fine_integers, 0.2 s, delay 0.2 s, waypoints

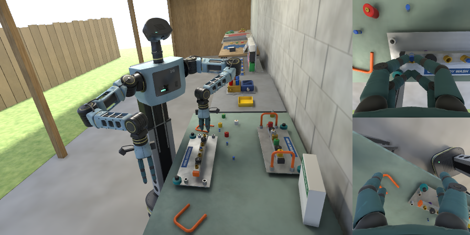R 459 -417 1030, 0 1 -100, -91 42 0, 112, tips 18 -65 131, 19 65 131, -19 65 131, -19 -65 131. L 318 80 961, 1 1 -100, 57 -82 0, 6, tips 19 12 130, 19 -10 130, -19 -5 130, -19 6 130. Base. Camera 1156 -749 1607, -73 54 -43, 64 76 -12
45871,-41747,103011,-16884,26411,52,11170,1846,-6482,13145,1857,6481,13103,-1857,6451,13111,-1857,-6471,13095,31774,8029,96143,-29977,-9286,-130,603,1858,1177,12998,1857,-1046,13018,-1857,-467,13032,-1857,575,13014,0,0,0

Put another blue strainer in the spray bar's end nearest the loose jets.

45887,-41645,103042,-16884,26409,53,11170,1850,-6411,13103,1857,6421,13097,-1857,6457,13070,-1857,-6480,13094,30027,5984,95127,-29157,-11757,33,27,1858,-131,12443,1857,1013,11972,-1857,1596,11814,-1857,-1404,11901,-39,-72,-2
